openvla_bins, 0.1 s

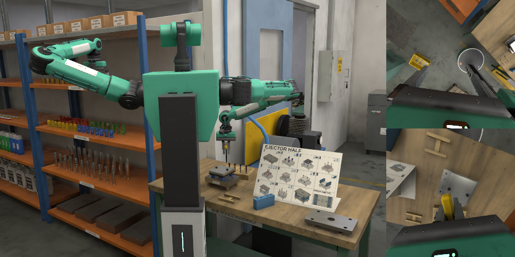R 193 137 1921, 4 98 21, -98 0 18, 15. L -520 -238 1777, 4 98 21, 99 -2 -11, 110. Base. Camera 773, -4 -98 -22

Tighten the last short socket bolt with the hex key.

129 129 127 127 106 123 0 128 128 128 128 128 128 255 128 128 128
